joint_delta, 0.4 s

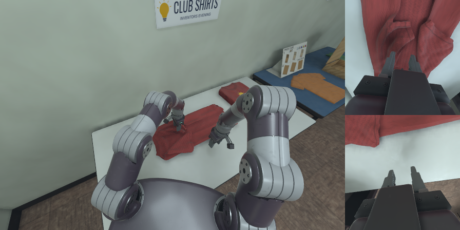R joints -1 27 21 110 1 22 -36, 410 -181 152, 0 1 -100, 59 -81 -1, 42. L joints -16 53 20 67 0 41 -42, 534 55 95, 0 0 -100, -84 -55 0, 38. Torso joints 728. Base. Camera 19 11 839, 64 10 -77, 15 -99 0

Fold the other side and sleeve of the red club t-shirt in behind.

R531497501502496501473500 L478514509498498480373500 B500500500
